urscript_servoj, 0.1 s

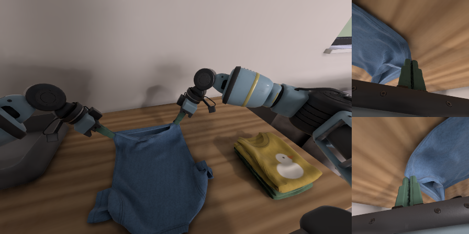R joints 126 38 -85 86 105 -71 161, 617 -135 834, 9 46 -88, -91 40 12, 3. L joints 127 39 -86 86 104 -71 161, 615 136 832, 9 -45 -89, 91 40 -11, 2. Torso joints 254. Base. Head -16 38. Camera 242 -23 1166, 76 -21 -62, -27 -96 0
servoj([2.2072, 0.6718, -1.4916, 1.4984, 1.8317, -1.2379, 2.8021]) # right
rq_move(249) # right
servoj([2.2100, 0.6744, -1.4999, 1.5083, 1.8230, -1.2388, 2.8061]) # left
rq_move(250) # left
set_torso([0.254])
set_base([0.000, 0.000, 0.0000])
set_head([-0.2748, 0.6685])

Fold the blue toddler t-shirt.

servoj([2.1913, 0.6306, -1.5068, 1.4295, 1.8048, -1.2347, 2.8014]) # right
rq_move(253) # right
servoj([2.1932, 0.6362, -1.5175, 1.4493, 1.7862, -1.2284, 2.8164]) # left
rq_move(253) # left
